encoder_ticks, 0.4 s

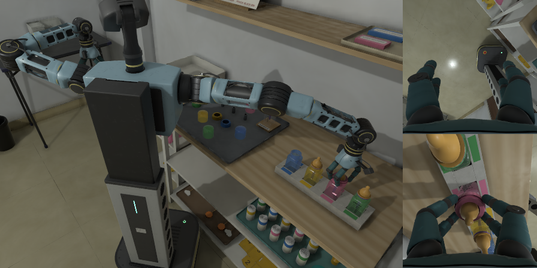R joints 59 118 -114 44 141 -69 151, -31 -781 127, 0 0 -100, -52 85 0, 39, tips 19 -27 130, 19 28 131, -19 27 130, -19 -28 131. L joints 21 106 -2 128 -66 95 -54, 328 341 290, 0 0 -100, 0 -100 0, 112, tips 19 66 131, 19 -66 131, -19 -66 131, -19 66 131. Torso joints 722. Base. Camera -808 -388 893, 77 13 -62, 17 -99 0
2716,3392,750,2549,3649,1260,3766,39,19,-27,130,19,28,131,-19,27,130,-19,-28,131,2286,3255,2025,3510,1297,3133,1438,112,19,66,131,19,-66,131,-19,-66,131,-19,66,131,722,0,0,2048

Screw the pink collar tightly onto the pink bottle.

2714,3390,747,2547,3656,1263,3816,41,19,-29,131,19,30,131,-19,30,130,-19,-30,131,2284,3255,2026,3510,1298,3132,1438,112,19,66,131,19,-66,131,-19,-66,131,-19,66,131,722,0,0,2048
